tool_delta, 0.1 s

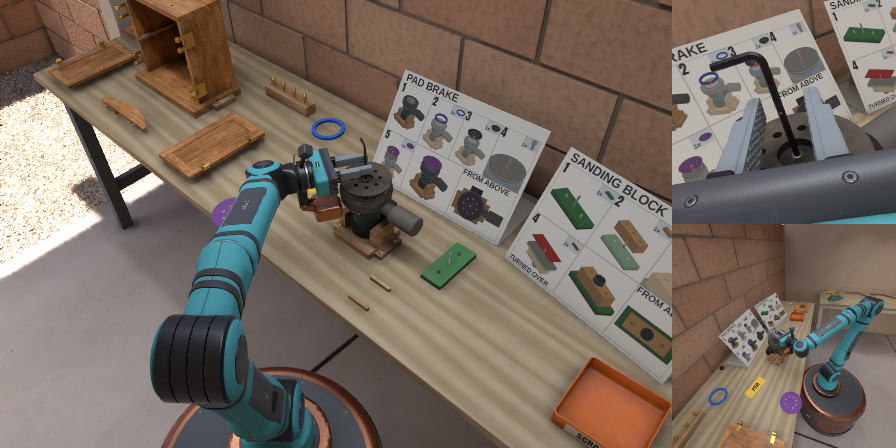R 19 849 1020, 97 0 22, 22 -1 -97, 32. Base. Camera 1084, -4 71 70, 100 5 0

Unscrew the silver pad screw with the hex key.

R500500496500500500500 B500500500
